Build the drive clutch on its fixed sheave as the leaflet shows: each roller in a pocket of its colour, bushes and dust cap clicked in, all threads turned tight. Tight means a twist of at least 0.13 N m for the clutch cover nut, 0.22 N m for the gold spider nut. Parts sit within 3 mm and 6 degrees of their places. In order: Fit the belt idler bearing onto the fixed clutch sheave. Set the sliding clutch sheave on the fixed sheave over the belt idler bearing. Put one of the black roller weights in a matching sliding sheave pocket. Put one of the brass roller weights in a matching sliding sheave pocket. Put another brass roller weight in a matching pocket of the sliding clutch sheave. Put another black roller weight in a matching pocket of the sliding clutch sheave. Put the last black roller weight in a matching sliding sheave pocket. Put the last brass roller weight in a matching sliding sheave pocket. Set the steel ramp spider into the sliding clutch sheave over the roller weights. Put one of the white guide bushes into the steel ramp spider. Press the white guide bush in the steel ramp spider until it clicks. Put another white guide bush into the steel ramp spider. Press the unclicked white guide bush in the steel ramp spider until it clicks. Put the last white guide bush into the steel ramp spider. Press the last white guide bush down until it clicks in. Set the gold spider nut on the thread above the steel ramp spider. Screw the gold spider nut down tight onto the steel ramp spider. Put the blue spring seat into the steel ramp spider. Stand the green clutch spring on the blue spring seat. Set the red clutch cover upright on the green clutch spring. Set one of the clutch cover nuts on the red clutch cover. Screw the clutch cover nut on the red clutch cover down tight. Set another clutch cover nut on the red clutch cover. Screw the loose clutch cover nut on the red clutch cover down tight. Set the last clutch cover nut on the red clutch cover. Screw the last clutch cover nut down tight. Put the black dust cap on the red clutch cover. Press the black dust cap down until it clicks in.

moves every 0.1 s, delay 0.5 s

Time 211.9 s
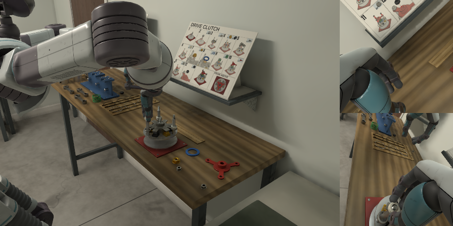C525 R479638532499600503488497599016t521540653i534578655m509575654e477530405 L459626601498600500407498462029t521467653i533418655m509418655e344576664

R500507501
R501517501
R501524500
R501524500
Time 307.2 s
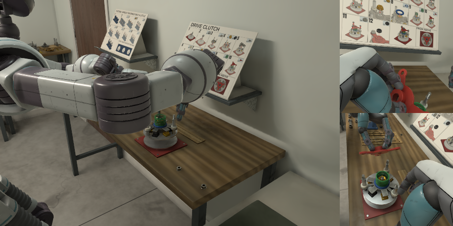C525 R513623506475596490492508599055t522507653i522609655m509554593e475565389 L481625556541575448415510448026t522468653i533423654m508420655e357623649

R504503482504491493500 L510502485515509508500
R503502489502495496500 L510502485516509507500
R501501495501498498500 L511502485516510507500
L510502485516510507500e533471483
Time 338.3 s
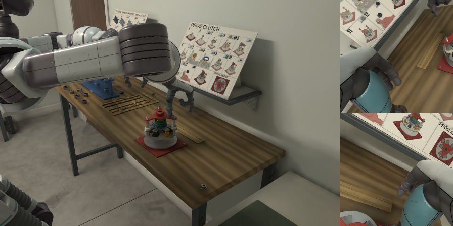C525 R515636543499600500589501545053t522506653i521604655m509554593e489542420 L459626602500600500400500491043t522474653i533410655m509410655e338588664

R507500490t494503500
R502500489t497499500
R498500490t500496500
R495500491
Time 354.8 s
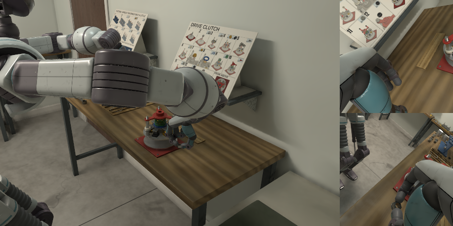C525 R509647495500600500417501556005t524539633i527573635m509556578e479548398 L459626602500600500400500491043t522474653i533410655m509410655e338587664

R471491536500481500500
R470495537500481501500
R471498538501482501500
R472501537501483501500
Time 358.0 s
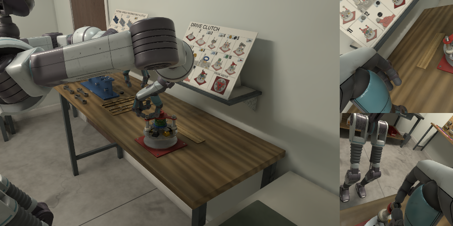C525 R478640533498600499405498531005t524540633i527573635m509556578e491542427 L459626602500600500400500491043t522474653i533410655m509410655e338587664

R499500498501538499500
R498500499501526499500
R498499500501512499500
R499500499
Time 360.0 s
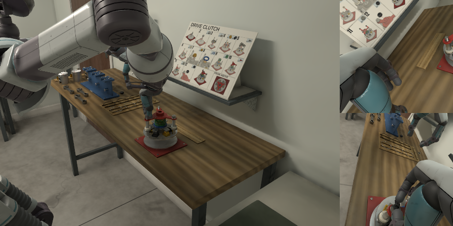C525 R479638532500600500480500598009t523537633i527576636m509556578e477521414 L459626602500600500400500491043t522474653i533410655m509410655e338588664

R499500503t498491514i497511515
R499500504t502491511i498508513
R499500504t502496506
R499500505i500501503
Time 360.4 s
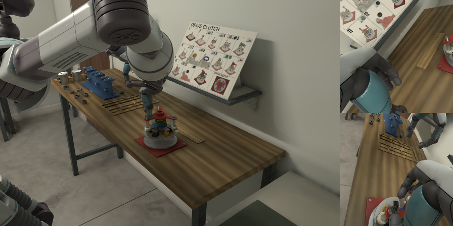C525 R479636534500600500480500598030t523523637i524592637m509554591e477520415 L459626602500600500400500491043t522474653i533410655m509410655e338588664

R499500505t501501501
R499500505t501500501
R499500505t499499500
R498500505
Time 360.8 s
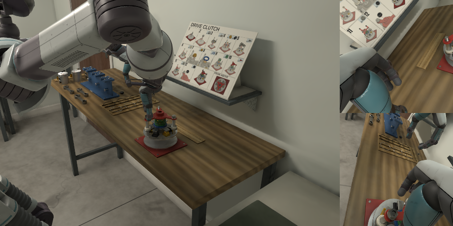C525 R478636535500600500480500598047t522512651i521604653m509554593e477519416 L459626602500600500400500491043t522474653i533410655m509410655e338588664

R494500506t498500500
R489500508
R489500510
R492500512
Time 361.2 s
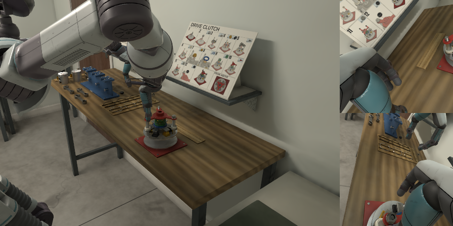C525 R478636537500600500480500598047t523512653i521604654m509554593e478518419 L459626602500600500400500491043t522474653i533410655m509410655e338588664

R496500513t501506500
R499500513t501509500
R503500512500500500500t499512500
R506501511t496513500
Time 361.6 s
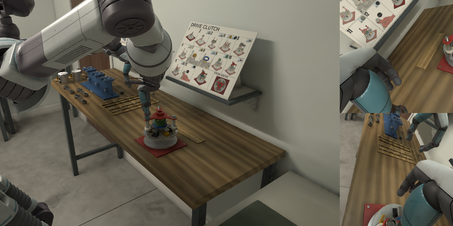C525 R475636539501600500480500598051t520508653i521604654m509554593e478515424 L459626602500600500400500491043t522474653i533410655m509410655e338588664

R510501508t493510500
R513501505
R513501500t493502499
R510500496t497497500
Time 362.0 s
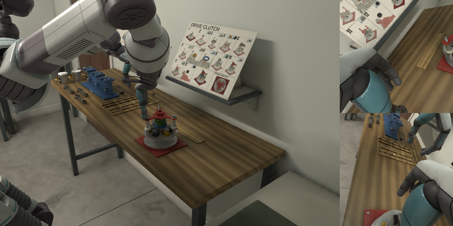C525 R473636544500600499480501598053t526506653i521604654m509554593e478512430 L459626601500600500400500491043t522474653i533410655m509410655e338588664

R507499493t501494500e500506489
R504500492e499504490
R501500491t504494500e497501490
R498501490t504495500
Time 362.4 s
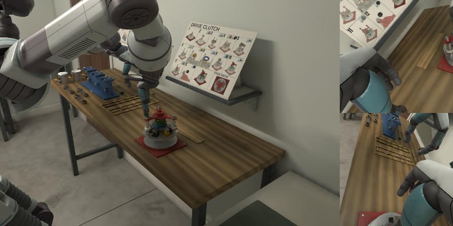C525 R477636547500600499480501598041t521518653i521604654m509554593e480515430 L459626602500600500400500491043t522474653i533410655m509410655e338588664

R495500490t505495500
R491500492t505495501
R488500495t506496501
R487499499t507499501
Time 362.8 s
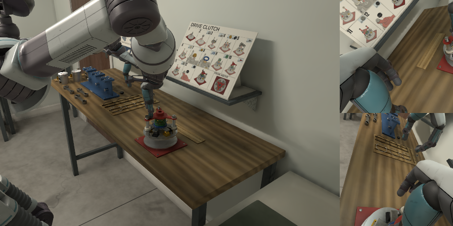C525 R479636544501600500480500598044t518515653i521604654m509554593e480518426 L459626602500600500400500491043t522474653i533410655m509410655e338588664

R489499504t506503500
R491500508t505505500
R494500510t503508500
R497500512t500509500
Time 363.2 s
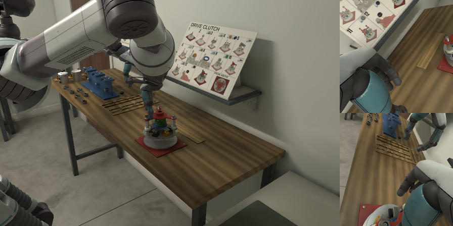C525 R477637540500600500480500598052t519507653i521604654m509554593e479517423 L459626602500600500400500491043t522474653i533410655m509410655e338588664

R502500511t498510500
R506500510t495509500
R509500508t493507500
R511500505t491504500
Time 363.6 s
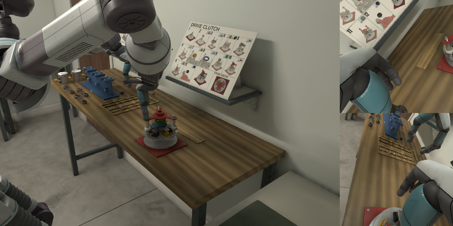C525 R473636542501600500480501598054t527505653i521604654m509554593e478513427 L459626602500600500400500491043t522474653i533410655m509410655e338588664

R512500500t491501500
R511500496t494497500
R508500493t499495500
R504500492t501494500e499504490
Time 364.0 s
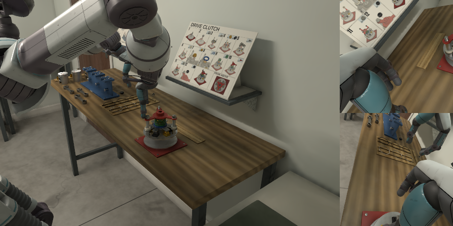C525 R474636546500600499481501598043t528516653i521604654m509554593e479513431 L459626602500600500400500491043t522474653i533410655m509410655e338588664

R501500491t503494500e497500491
R498500490
R494500491t504495500
R491500492t505495500
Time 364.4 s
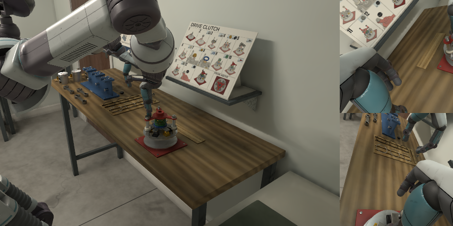C525 R479636546500600500480500598042t519517653i521604654m509554593e481518427 L459626602500600500400500491043t522474653i533410655m509410655e338588664

R489500495t506497500
R488500499t507500500
R489499505t506503501
R490500508t505505501
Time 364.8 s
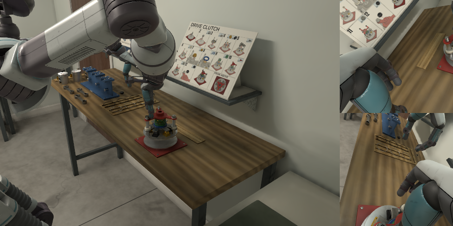C525 R479636542501600500480500598046t518513653i521604654m509554593e479518423 L459626602500600500400500491043t522474653i533410655m509410655e338588664

R493500510t503507501
R497500512t501509500
R502500512t498510500
R506500510t496509500
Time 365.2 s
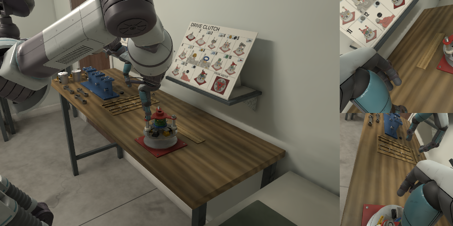C525 R476636540501600500480500598053t521505653i521604654m509554593e478515424 L459626601500600500400500491043t522474653i533410655m509410655e338588664

R509500508t494508500
R511500505t491506500
R512501501t490501500
R511500497t493498500
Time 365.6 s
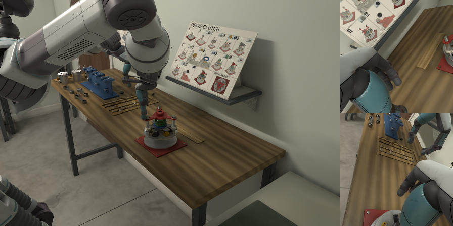C525 R473636544500600499480501598051t528508653i521604654m509554593e479513430 L459626602500600500400500491043t522474653i533410655m509410655e338588664

R508500493t499496500e500506490
R505500491t501494500
R501500491t503495500
R498500490t503495500
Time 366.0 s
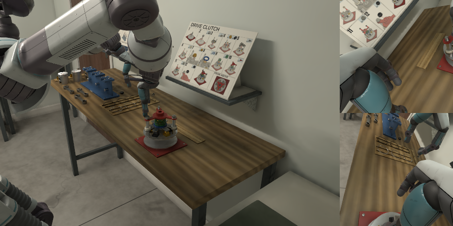C525 R477636547500600499480501598041t521517653i521604654m509554593e480516430 L459626602500600500400500491043t522474653i533410655m509410655e338588664

R494500491t504495500
R491500492t505495500
R488500496t506497500
R487500499t507499500
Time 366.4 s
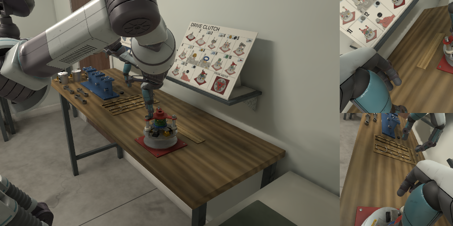C525 R479636543500600500480500598044t518515653i521604654m509554593e480518425 L459626602500600500400500491043t522474653i533410655m509410655e338588664

R489499504t507502500
R491499508t505505500
R494500510t503507501
R497500512t500509501
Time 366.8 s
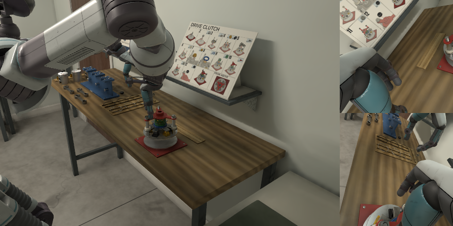C525 R478636540501600500480500598050t518509653i521604654m509554593e479517423 L459626602500600500400500491043t522474653i533410655m509410655e338588664

R499500509t498510501
Rt496510500
R501500502t494507500
hold
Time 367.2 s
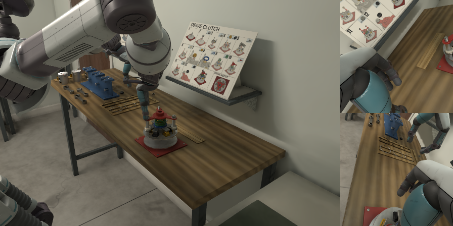C525 R474636542501600500480501598054t525505653i521604654m509554593e478514427 L459626602500600500400500491043t522474653i533410655m509410655e338588664

Rt493501499
Rt492500499
R504500504t492499499
R507500507t491498500
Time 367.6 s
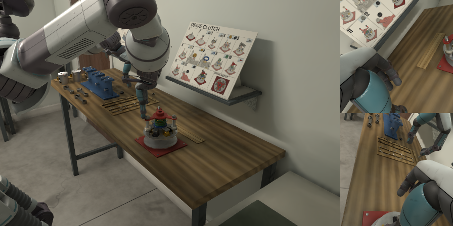C525 R473636544500600499480501598044t527515654i521604654m509554593e479513430 L459626602500600500400500491043t522474653i533410655m509410655e338588664

R510500507t490497500
R512501504t490495499
R512501499
R510500496t498494499
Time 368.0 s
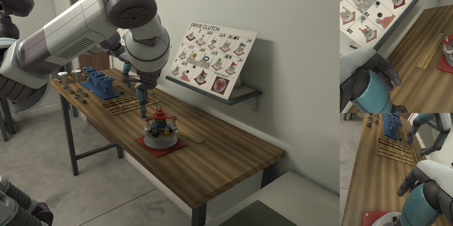C525 R473636544500600499481501598043t526516653i521604654m509554593e479513430 L459626602500600500400500491043t522474653i533410655m509410655e338588664

R507499493t501496500e500506490
R504500492t504498501e499504490
R501500491t505500501e497502490
R498501490e496500491
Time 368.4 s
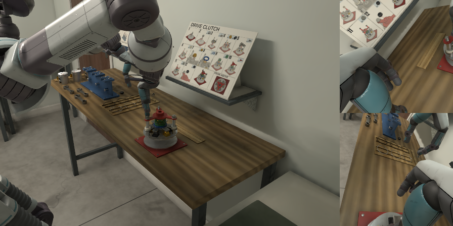C525 R477636546500600500480501598045t516514652i521604654m509554593e481516429 L459626602500600500400500491043t522474653i533410655m509410655e338588664

R495500491t505500501
R491499493t506500501
R488500496t507500500
R487500499t508501500
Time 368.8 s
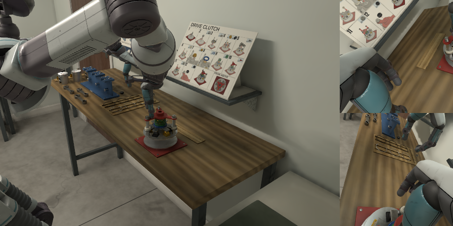C525 R479636544500600500480500598048t517511653i521604654m509554593e480518425 L459626602500600500400500491043t522474653i533410655m509410655e338588664

R489500504t508503500
R490500509t507506501
R494500511t504508500
R498500512t501510500
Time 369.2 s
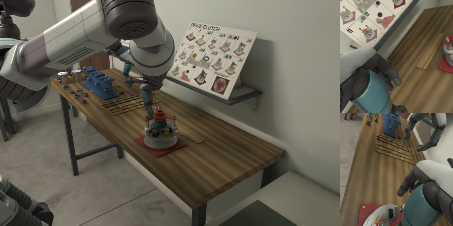C525 R478636540501600500480500598049t517510653i521604654m509554593e479517423 L459626602500600500400500491043t522474653i533410655m509410655e338588664

R503500512t498509500
R506500510t495507500
R509500507t494503500
R511500504t492502500
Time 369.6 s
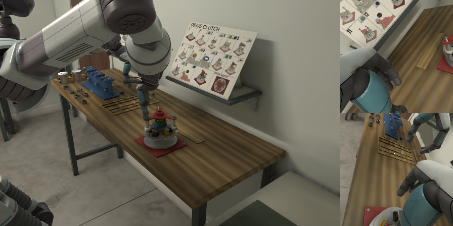C525 R473636542501600499480501598052t527507653i521604654m509554593e478514427 L459626602500600500400500491043t522474653i533410655m509410655e338588664

R512500500t491499500
R510500496t495497500
R507500493t498495500
R504500492t500494500
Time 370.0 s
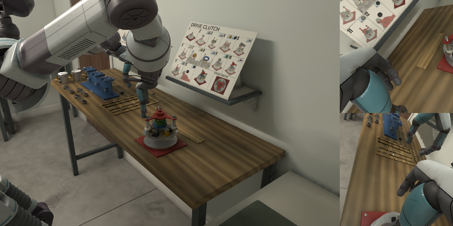C525 R474636546500600499481501598043t529516653i521604654m509554593e480514431 L459626602500600500400500491043t522474653i533410655m509410655e338588664

R501500490t502494500e497501491
R498500490
R494500491t503495500
R491501493t504495500
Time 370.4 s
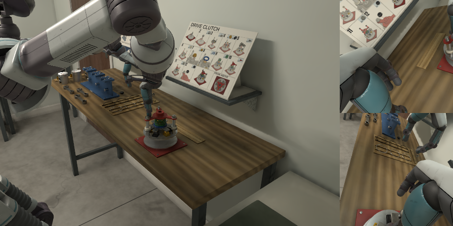C525 R479636545500600500480500598042t519516653i521604654m509554593e481518427 L459626602500600500400500491043t522474653i533410655m509410655e338588664

R489500496t506496500
R488500500t507499501
R489500504t507502501
R490500508t505505501
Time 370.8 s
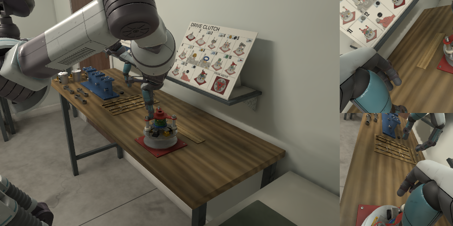C525 R479636542501600500480500598046t518513653i521604654m509554593e479518423 L459626602500600500400500491043t522474653i533410655m509410655e338588664

R494501510t504508500
R498501512t502510500
R502500512t499511500
R506500511t496510500
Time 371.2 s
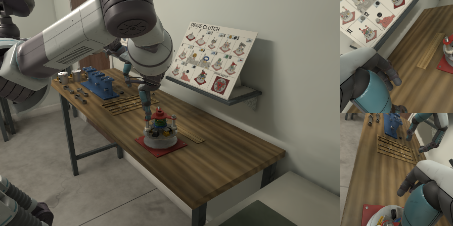C525 R475636540501600500480500598054t521505653i521604654m509554593e478516424 L459626601500600500400500491043t522474653i533410655m509410655e338588664

R509500507t494507500
R511501503t492504500
R512501500t494500500
R510501496t497496500
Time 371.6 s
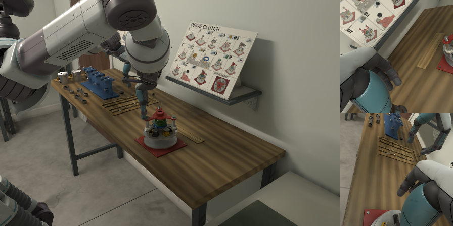C525 R473636544500600499480501598049t528510653i521604654m509554593e479513430 L459626602500600500400500491043t522474653i533410655m509410655e338588664

R507500493t499494500
R504500491t499493500e498503489
R501500490t501494500
R497500490t502493500
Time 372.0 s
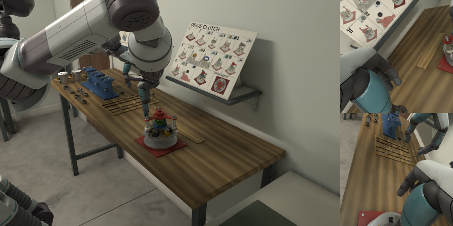C525 R477636546500600499480501598041t522517653i521604654m509554593e481516429 L459626602500600500400500491043t522474653i533410655m509410655e338588664

R494500491t503493500
R491500493t504496500
R489500497t504499500
R489500500t505501501
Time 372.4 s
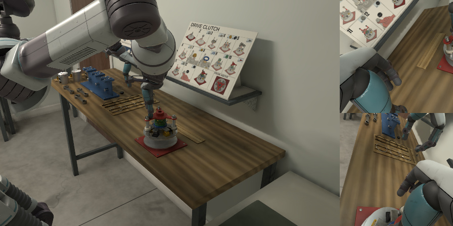C525 R479636544500600500480500598043t519515653i521604654m509554593e480519425 L459626602500600500400500491043t522474653i533410655m509410655e338588664

R491500505t504504501
R492500508t502505501
R495501510t501508500
R498501511t499510500
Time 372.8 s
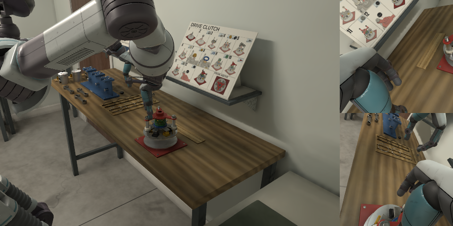C525 R477636540500600500480500598052t519507653i521604654m509554593e479517423 L459626602500600500400500491043t522474653i533410655m509410655e338588664

R503501511t498509500
R507500511t496510500
R510501508t493508500
R513501504t490506500
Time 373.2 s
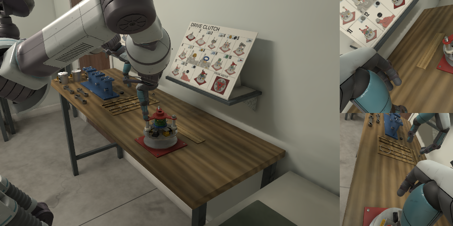C525 R473636542501600499480501598054t524505653i521604654m509554593e478514427 L459626602500600500400500491043t522474653i533410655m509410655e338588664

R514501501t487506499
R515501499
R514501496t482503499e503513487
R513501494t479500499e502512485
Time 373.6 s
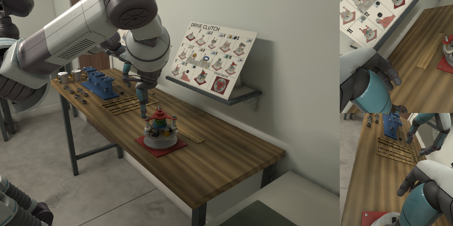C525 R474636546500600499481501598047t531511653i521604654m509554593e480514431 L459626602500600500400500491043t522474653i533410655m509410655e338588664

R510502492t476497500e501512484
R507502491t473493500e500512484
R504502491t472490499e500510486
R501502492t470485499e500508489
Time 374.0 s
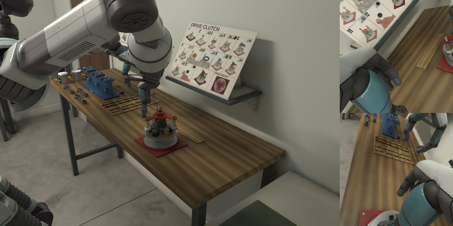C525 R476636545500600499483501598041t537518653i521604654m509554593e480516428 L458626602500600500400500491043t522474653i533410655m509410655e338588664

R500502491t470480498e499505489
R499502488t472477498e497505487
R503502482t474474497e496510478
R509504478t476471496e497517472
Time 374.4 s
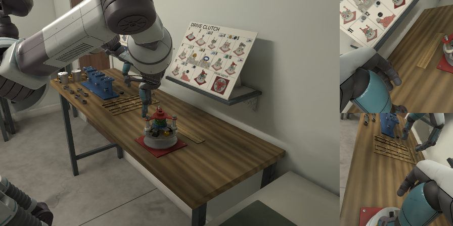C525 R476636542500600499483501599033t535526652i521604654m509554593e479516425 L458626602500600500400500491043t522474653i533410655m509410655e338588664

R509504484t492486497e499517477
Rt513504502e500508490
Rt518511504
Rt515511503
